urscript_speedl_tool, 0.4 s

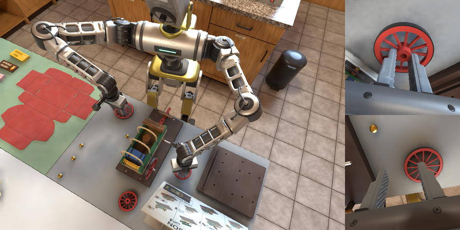R -247 819 468, 0 100 0, -89 0 45, 46. L 73 932 199, 3 99 -11, 98 -1 20, 20. Base. Camera 953, 2 88 48, 100 -2 0

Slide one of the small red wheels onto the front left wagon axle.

speedl(in_tool([0.000, 0.000, 0.000, 0.00, 0.00, 0.00]), a=5) # right
rq_move(149) # right
speedl(in_tool([0.067, 0.049, -0.037, 0.07, 0.99, -0.60]), a=5) # left
rq_move(230) # left
set_base([0.000, 0.000, 0.000])
